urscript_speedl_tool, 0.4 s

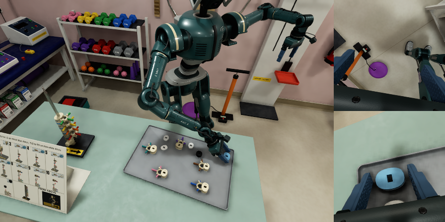R 331 819 510, 66 71 -24, -34 1 -94, 58. L 732 527 1015, 0 100 -1, -87 0 -49, 110. Base. Camera 840, 2 70 71, 100 -2 0

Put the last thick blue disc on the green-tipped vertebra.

speedl(in_tool([-0.002, 0.000, -0.001, -0.02, 0.00, -0.02]), a=5) # right
rq_move(131) # right
speedl(in_tool([0.000, 0.000, 0.000, 0.00, 0.00, 0.00]), a=5) # left
rq_move(0) # left
set_base([0.000, 0.000, 0.000])
